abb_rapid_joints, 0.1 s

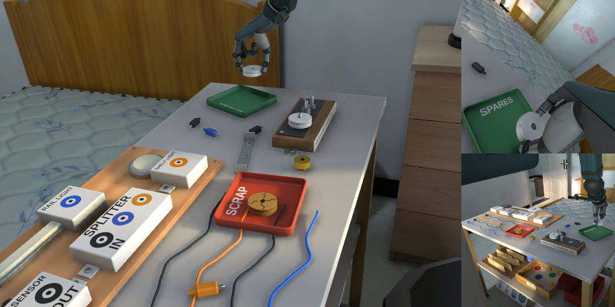R joints 10 80 81 -19 0, 660 -88 92, 1 0 -100, 98 -17 1, 28, tips 15 16 124, 15 75 125, 6 44 63. Torso joints 936. Camera 392 922 447, 28 -82 -50, -96 -28 -8
MoveAbsJ [9.8,79.8,81.4,-18.8,0.4], vmax, fine, tool0;
g_MoveTo 28.0;
Set_thumb [15.0,16.5,124.2];
Set_index [15.2,75.0,125.3];
Set_middle [6.2,43.9,63.2];
Set_torso [935.6];

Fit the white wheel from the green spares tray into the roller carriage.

MoveAbsJ [8.1,74.3,94.2,-25.4,0.3], vmax, fine, tool0;
g_MoveTo 13.3;
Set_thumb [15.9,29.8,122.2];
Set_index [16.4,62.4,123.0];
Set_middle [6.2,43.9,62.7];
